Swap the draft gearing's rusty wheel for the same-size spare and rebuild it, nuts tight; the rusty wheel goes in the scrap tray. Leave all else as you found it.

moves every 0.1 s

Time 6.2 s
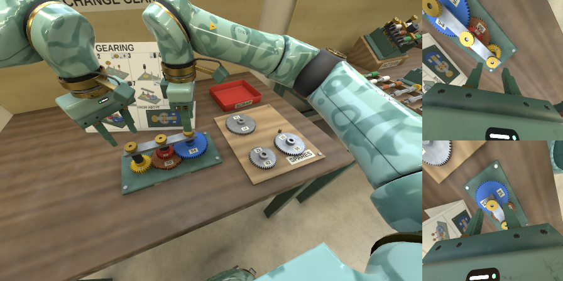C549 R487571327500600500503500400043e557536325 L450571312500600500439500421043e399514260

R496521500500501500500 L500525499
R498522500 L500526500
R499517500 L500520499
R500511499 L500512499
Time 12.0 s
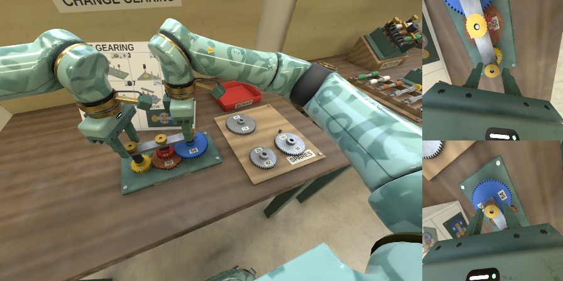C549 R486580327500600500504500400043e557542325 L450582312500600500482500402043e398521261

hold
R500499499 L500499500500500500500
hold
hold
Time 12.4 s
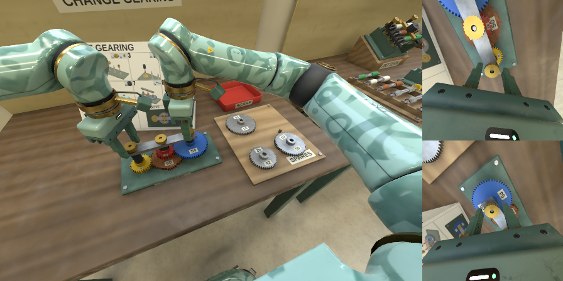C549 R486580327500600500502500400043e557542325 L450582312500600500480500402043e398521261

R500499499500475500483 L500499499500475500483
R500499499500450500500 L500499499500450500500
R501499500500438500500 L500500499500438500500
R501499498500437500500 L500500498500437500500e498513502
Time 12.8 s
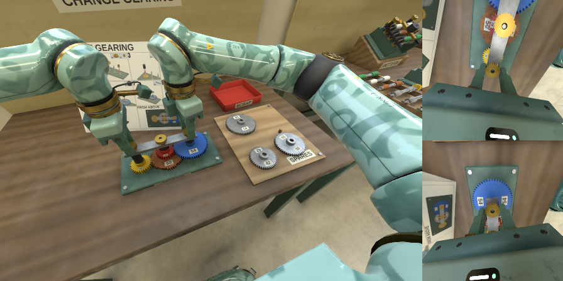C549 R486580327500600500565500424031e557538325 L450581312500600500546500411030e398523261

R501499499499438500500 L500500498500437500500
R501499499499438500494 L500500498500438499495
R501499499500438500500 L500500498500438499500
R501499499500437500500 L500500498499437499500
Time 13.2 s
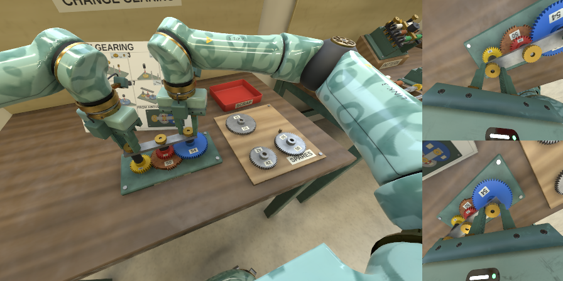C549 R486579327500600500600500503031e558532325 L450581312500600501598500480030e397527261

R500499499500438501500 L500500498499437499500
R500499499500438501500e501492499 L499500498499437499500
R500499499500437500500 L499500498499438499500
R500499499500438500500 L499500498499438500500
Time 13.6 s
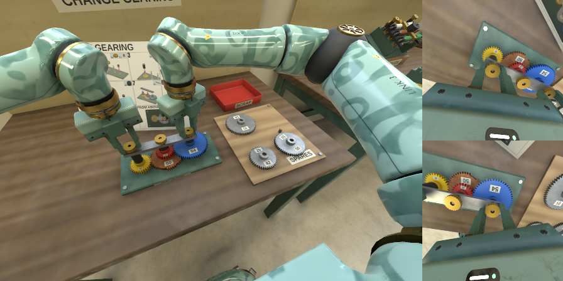C549 R486579327500600500560500580031e558527324 L450581312500600500576500564030e397532262

R500499499500438500500 L499500498500438500500
R500499499499437500500 L499500498500437500500
R500499498499437500500 L499500498499437500500e501518501
R500499498499438500500 L499500498499437499500
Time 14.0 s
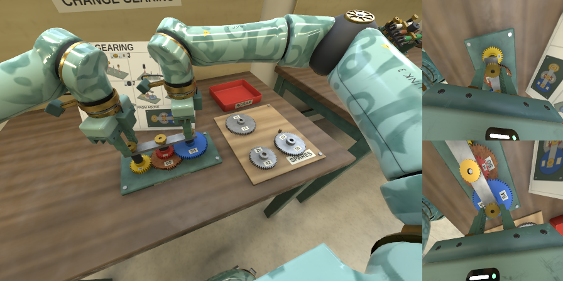C549 R486580327500600500474500597031e558523323 L450581312500600500497500600030e397538263

R500499498499438501500 L499500498500437499500
R500499498499446500512 L499500497500446500512
R500499498500487500500 L499500497499487500500
R500498499500533500500 L499500498500533500500
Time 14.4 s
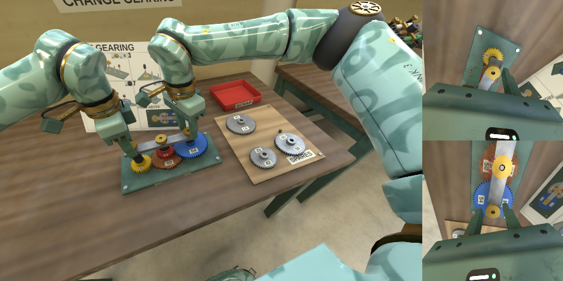C549 R486580327500600500436500577043e558520323 L450581312500600500455500589042e398542263

R501499500500558500500 L500499500500558500500
R501500500500563500500e501512503 L501500500500563500500
R500500499500562500500 L500499500500562500500
R500499499501562499500 L500499499501562500500
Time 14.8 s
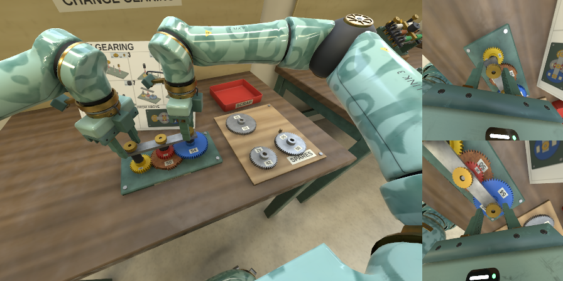C549 R486579326500600500519500598043e559524324 L450581312500600500541500591042e397536262

R500499500501562499500 L500498499501562500500
R500499499501563500500 L500499499501562500500
R500500499500563500500 L500499500500562501500
R500500500500562500500 L501499500500563501500
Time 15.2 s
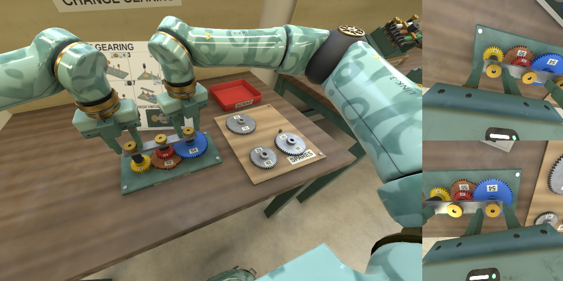C549 R486579326500600500589500545043e559528324 L450581312500600500597500524042e397530262

R500500500500562499500e499514501 L501499500500563500500
R501499499501562499500 L500500500501562500500
R500499499501562499500 L500499499501562500500e500492498
R500500499500563500500 L500499499500562500500
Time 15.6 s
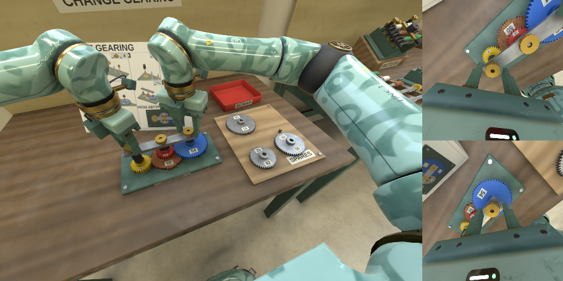C549 R486579327500600500591500458043e558533325 L450581312500600500579500439042e397526261

R500500499500563500500 L500499500500562500500
R501500499500562499500 L501499500500562500500
R500499499501562499500 L501499499500563500500
R500499499501558500500 L500500499500559500500
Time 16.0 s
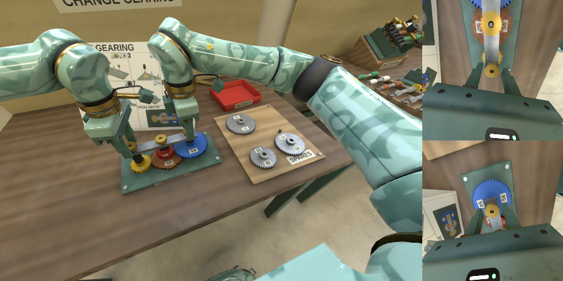C549 R486579327500600500524500403043e557539325 L450581312500600500502500400042e398522261

R500500499500537500500 L500499500501537500500
R501500500500514500500 L500499499501514500500
R500499500
hold
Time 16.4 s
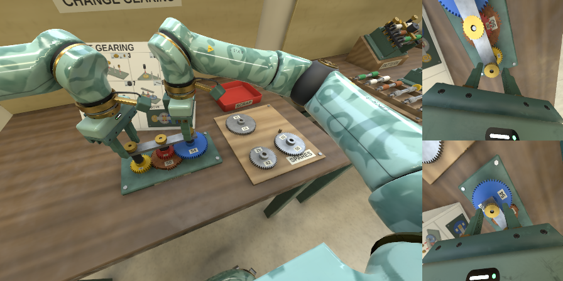C549 R486579327500600500502500400043e557541325 L450581312500600500479500402042e398521260

R500500499500495500483 L501499500500495500483
R501500499500475500500e501497500 L501499500499475500500
R501499500500452500500 L500499498499452500500
R501498498499440500500 L500499498500440500500
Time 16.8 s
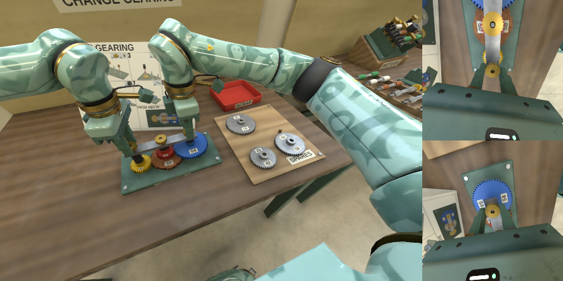C549 R486580327500600500545500411031e557539325 L450581312500600500525500403031e398522261

R501498498499437500500 L500500498500438500500
R501498498500437500494 L500500498500437499500e497513501
R501498498500437500500 L500500498500437499500
R501498498500437500500 L500500498499437499500
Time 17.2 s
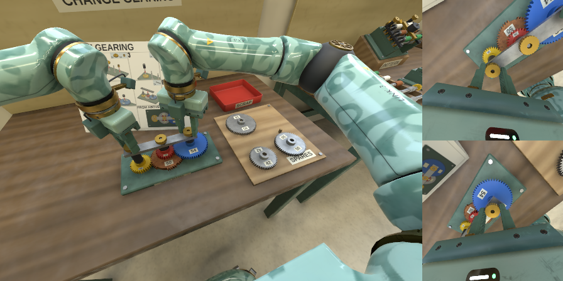C549 R486579327500600500598500480031e558533325 L450581312500600501591500459031e397526261

R500498498500437500500 L500500498499438500500
R500498498500437500500 L500500498499437500500
R500498499499437500500 L499500499500438500500
R500498499499437500500 L499500499500438500500
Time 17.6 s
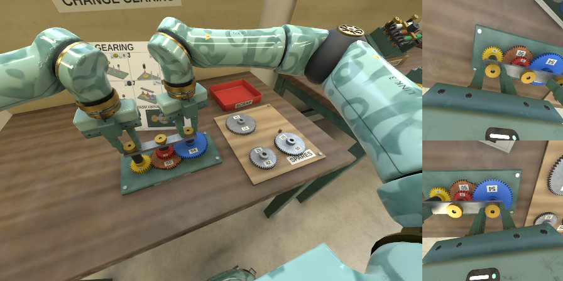C549 R486579327500600500576500565031e558528324 L450581312500600500589500546031e397530262

R500498499500437500500e501493499 L499500499500437500500
R500498498500438501500 L499500498500437499500
R500498498500438501500 L499500498500437499500e500517501
R500498498499437500500 L499500498499437500500
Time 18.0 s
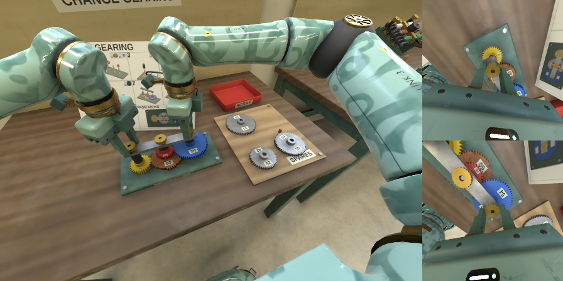C549 R486579327500600500496500600031e559524323 L450581312500600501519499598031e397536262

R500498498500438500500 L499500498499438500500
R500498498500438500500 L499500498499438500500
R500498498499445500512 L499500497500445500512
R500498498500488500500 L499500498500488500500
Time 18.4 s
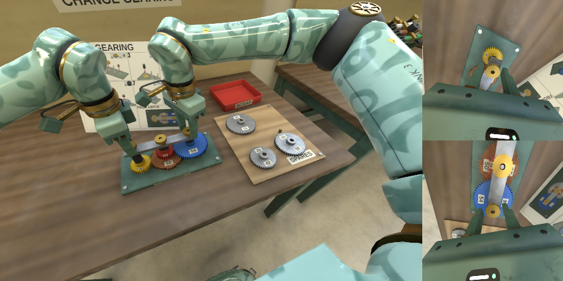C549 R486579327500600500427500568043e558520323 L450581312500600500444500583043e398541263

R500498499500533500500 L500500499500533500500
R501500500500558500500 L501499500500558500500
R501500501500562500500 L501499500500562500500
R500500499500562499500 L500499499500562500500e498489498
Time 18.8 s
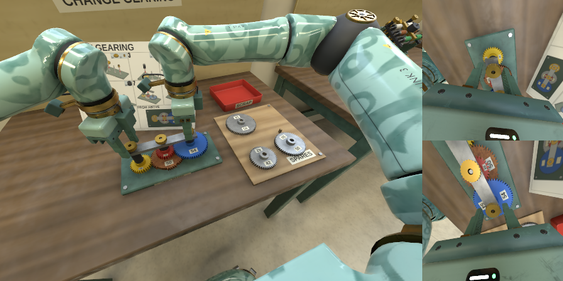C549 R486579327500600500497500600043e559523323 L450581312500600500520500598043e397537262

R500499499501562499500 L500499499500562500500
R500500499501563499500 L500499499500563500500
R500500499500563500500 L500499500501563500500
R500499499500563500500e500514502 L500499500501563500500
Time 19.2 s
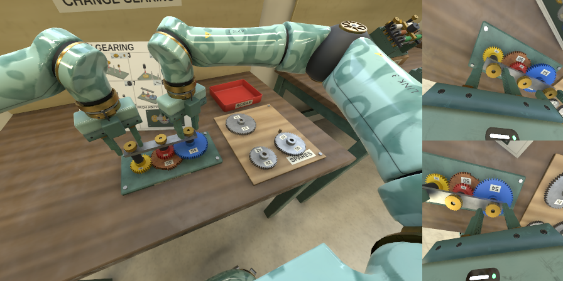C549 R486579327500600500577500564043e559526324 L450581312500600500589500545043e397532262

R500499499501562500500 L500499499500562500500
R500500500501562499500 L501499499500562501500
R500500500501562499500 L501499500501562500500
R501500499500563500500 L500499500501563500500
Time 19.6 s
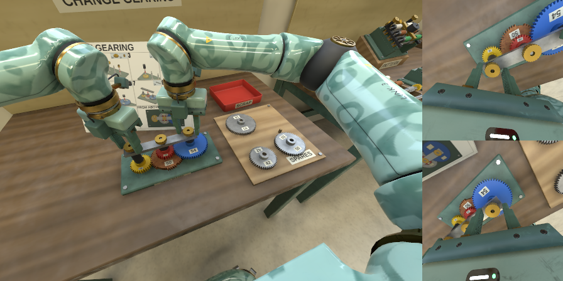C549 R486579327500600500598500480043e558532325 L450581312500600500591500458043e397526261

R501499499500562500500 L500499500500562500500
R500499499500562500500 L501499499500562500500
R500500499501562499500 L500499499500562500500
R500500499501562499500 L500500499501562500500
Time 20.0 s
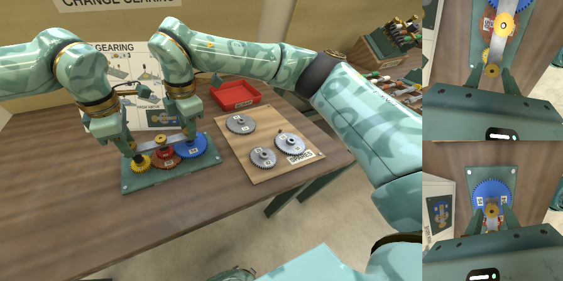C549 R486579327500600500545500411043e558537325 L450581312500600500524500403043e398522261

R500499500500559499500e496516500 L500499500501559500500
R500499500500537500500 L500499499500538501500
R500500500500514500500 L500499500
L501499499500502500500
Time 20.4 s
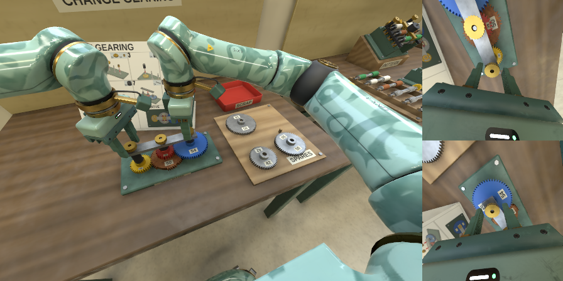C549 R486579327500600500502500400043e557541325 L450581312500600500480500402043e398520260

R501499499500500500500
hold
R500499499500496500483 L500500499500496500483
R500500499500475500500 L500500499500475500500
R500500498500452500500 L500500499500452500500
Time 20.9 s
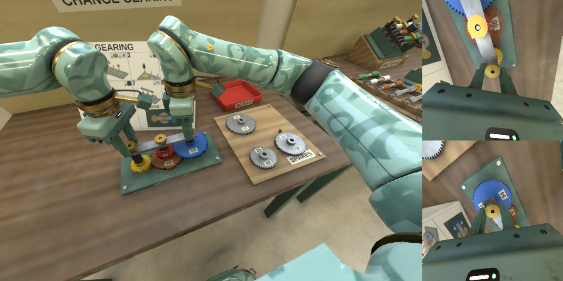C549 R486579327500600500515500401031e557540325 L450581312500600500493500400031e398520260

R500499498500439500500 L500500498499439499500e498512502
R500499498499437500500 L500500498499437499500
R500499498499437500500 L500500498500437500500
R500499498499437500500 L500500498500436500500
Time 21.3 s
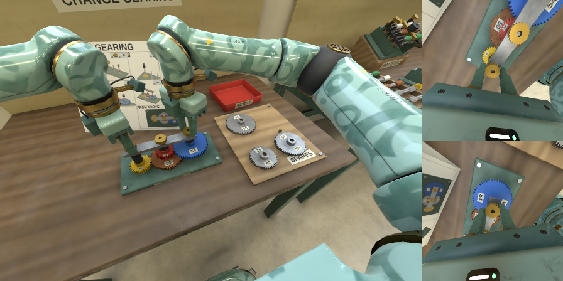C549 R486579327500600500586500449031e558534325 L450581312500600500572500431031e397524261

R500499498500438500500 L500500498499437499500
R500499498500438501500 L500500498499437499500
R500499498499438500500 L500500498499437500500
R500499498499437500500 L499500498500436500500
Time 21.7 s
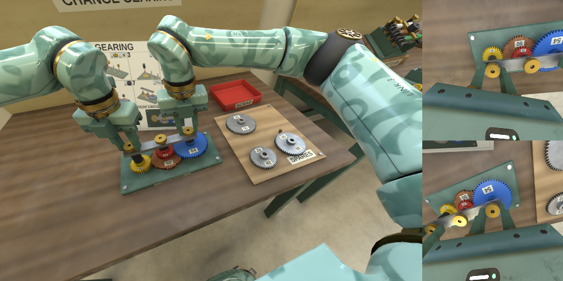C549 R486579327500600500593500535031e558528324 L450581312500600500599500513031e397528261

R500499498500437500500 L499500498500436500500
R500499498500437501500 L499500498499437500500e499516501
R501499498499438500500 L499500498499437499500
R501499498499438500500 L499500498500436499500
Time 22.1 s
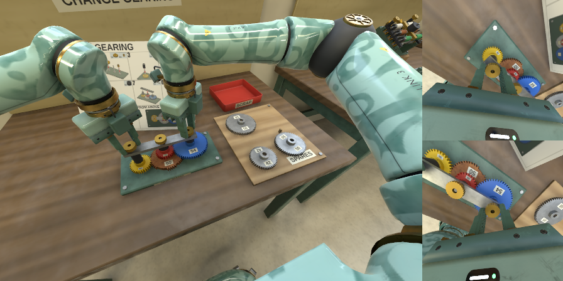C549 R486579327500600500530500595031e558523323 L450581312500600500551500586031e397534262

R501499498499438500500 L499500498500436500500
R500499498499437500500 L499500498499437500500
R500499498499437500500e500496499 L499500498499437500500
R500499498499445500512 L499500497499444500512
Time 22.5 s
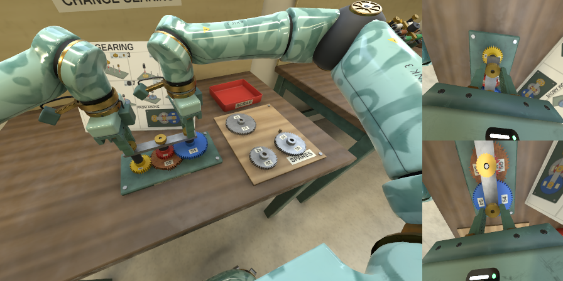C549 R486579327500600500444500583030e558520323 L450580312500600500465500594031e398539263

R500499498500488500500 L499500497499486500500
R500499499500533500500 L499500498500532500500
R501499500500558500500 L500499500500557500500
R501500500500562500500 L501499500500562500500
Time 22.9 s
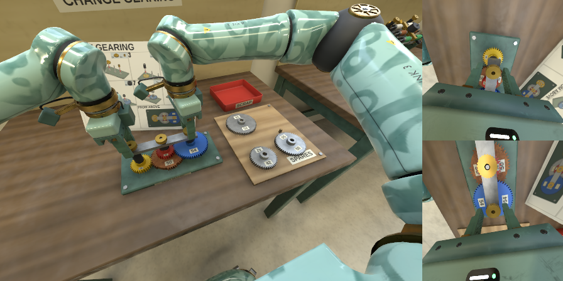C549 R486579327500600500464500593043e559521323 L450581312500600500486500599043e397538263

R500500499500563500500 L500499500500563500500
R500500499500562499500 L500499499501563500500
R500499500500562499500 L500499499501562500500e499491498
R500499499501563500500 L501499499500562500500
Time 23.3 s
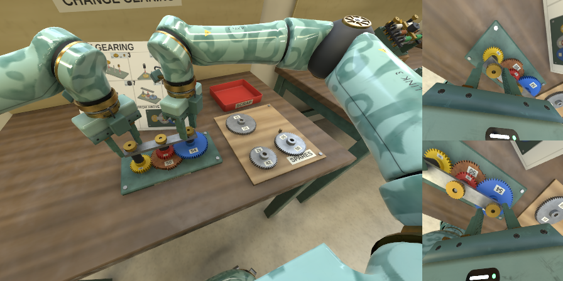C549 R486579327500600499551500586043e558525324 L450581312500600500569500572043e397532262

R500499499501562500500 L501499500500562500500
R501500499500562500500 L500499500501562500500
R501500500500562499500e499514502 L500499500501562500500
R500500499500562499500 L500499499500562501500
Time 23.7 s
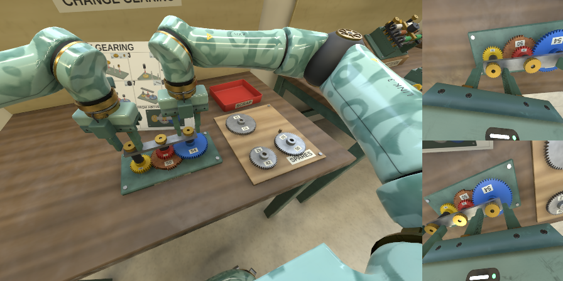C549 R486579327500600500599500513043e559530325 L450581312501600500600499491043e397527261

R500499499501562499500 L501499499500562501500
R500499499501562500500 L500499500501562500500
R500500499501562500500 L500499499500562500500
R500500500500562500500 L500499499500562500500
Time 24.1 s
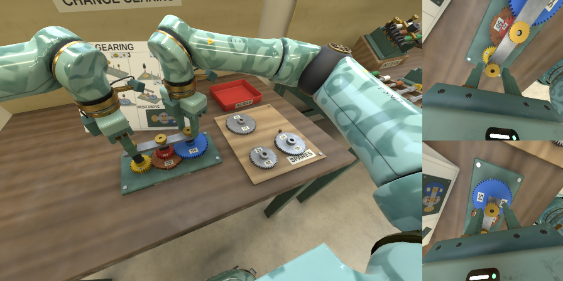C549 R486579327500600500572500430043e558535325 L450581312500600500555500416043e398523261

R500499500500562499500 L501499500500563500500
R500500499500559499500 L500500500500559500500
R500500499500538500500 L500499499500538500500
R501500499500514500500
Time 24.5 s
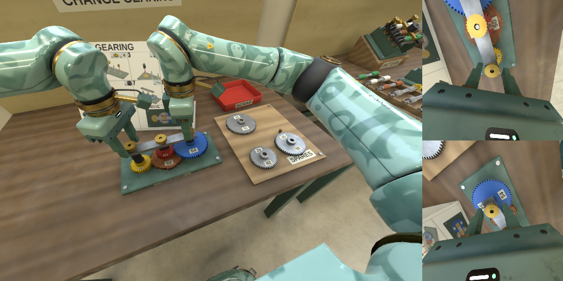C549 R486579326500600500504500400043e557540325 L450581312500600500482500402043e398520260

R501499500 L501499499500502500500
L500500500
hold
R500499499500496500483 L500500499500496500483
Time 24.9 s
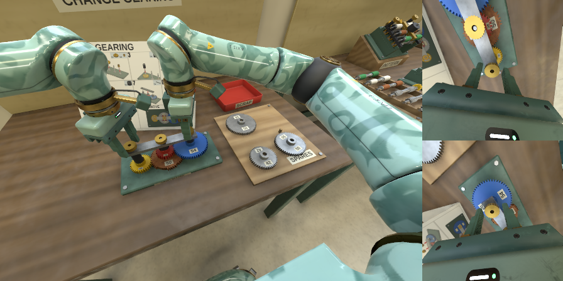C549 R486579327500600500502500400043e557540325 L450581312500600500480500402043e398520260

R500499499500475500500 L501499499500475500500
R500499498500452500500 L501499498500452500500
R500499498500440501500e502490500 L501499498500440500500
R500499498499437501500 L501499498500437499495
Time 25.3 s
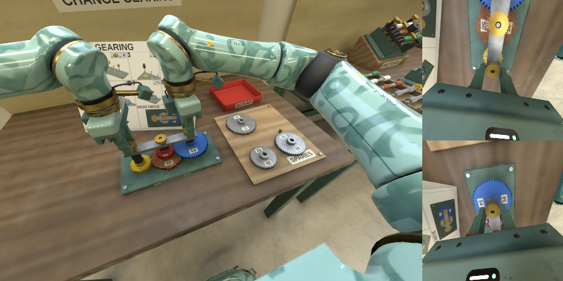C549 R486579327500600500555500417031e558536325 L450581312500600500535500406031e398521261

R500499498499437500500 L500499498500437499500
R500499498500437500500 L500499498500437499500e498513501
R500499498500438500500 L500499498499437500500
R501499498500438500500 L500499499499437499500
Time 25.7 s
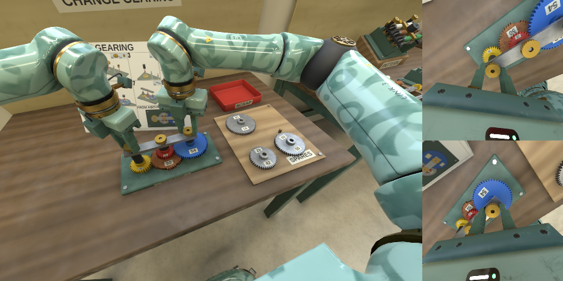C549 R486579327500600500600500491031e558531325 L450581312500600500595500469031e397526261

R501499498500437500500 L500500499500437499500
R500499498499438500500 L500500499500438500500
R500499498499438500500 L499500499500438500500
R500499498499437500500 L499500498500437500500
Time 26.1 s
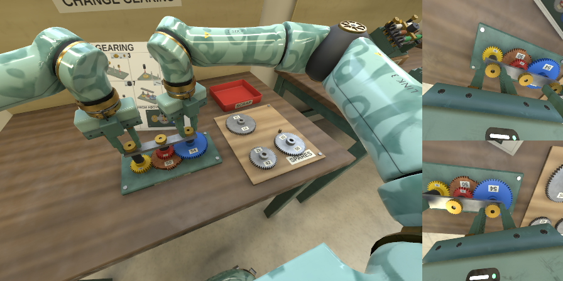C549 R486579327500600500569500573031e558526324 L450581312500600500583500555031e397531262

R500499498499437501500e501494499 L499500498499437500500
R501499498499437501500 L499500498499437500500
R501499498499438500500 L499500498500437500500
R501499498500438500500 L499500498500437500500
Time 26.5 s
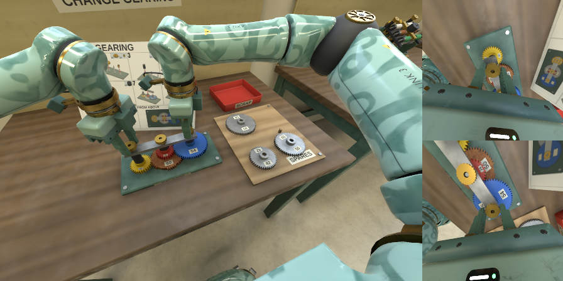C549 R486579327500600500485500599031e558522323 L450581312500600500508500600031e397536262

R500499498500438500500 L499500498499437500500e501518502
R500499498499446500512 L499500498499446499512
R500499498499487500500 L499500498500488500500
R500499499500533500500 L499500498500533500500
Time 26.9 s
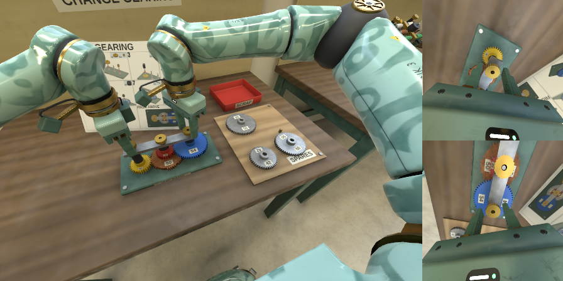C549 R486579326500600500430500572043e559519323 L450580312500600500448500585043e398540263

R501499500501558499500 L501499499500557500500
R501500500500562499500 L501499499500562500500
R500499499500562500500 L500499499500562500500
R500499499501563500500 L500499499500563500500
